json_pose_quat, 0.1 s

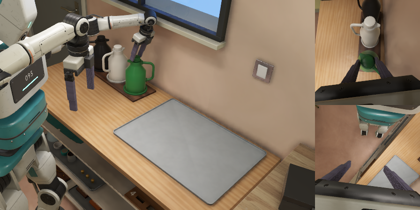R 371 -33 433, 0 0 -100, 0 100 0, 128. L 339 693 225, -31 12 -94, 38 93 0, 57. Base. Camera 836 -930 1107, -18 80 -58, 97 25 5
{"right": {"position": [0.371, -0.033, 0.433], "rotation": [0.000, 0.000, 1.000, 0.000], "gripper": 0.128}, "left": {"position": [0.339, 0.693, 0.225], "rotation": [0.167, -0.189, -0.967, -0.032], "gripper": 0.057}, "base": [0.000, 0.000, 0.000]}

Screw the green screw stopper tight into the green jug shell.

{"right": {"position": [0.371, -0.033, 0.434]}, "left": {"position": [0.339, 0.693, 0.226], "rotation": [0.167, -0.184, -0.968, -0.033], "gripper": 0.038}}
